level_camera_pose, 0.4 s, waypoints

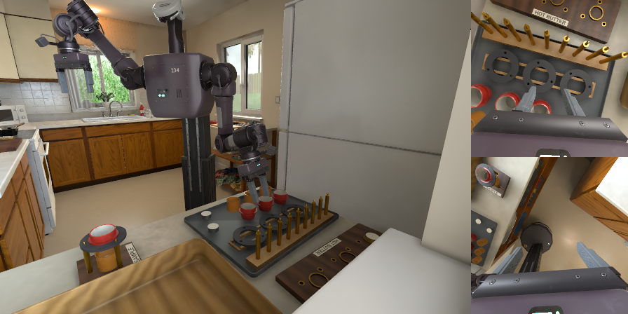R -579 -24 876, 0 100 0, -96 0 27, 110. L 84 333 722, 25 95 -20, -64 1 -77, 54. Base. Camera 452, 0 26 97, 100 1 0
R355494469500600500404500527110 L521583430525595480436501423054 B500500500

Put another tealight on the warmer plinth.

L486590441522595480431501427054
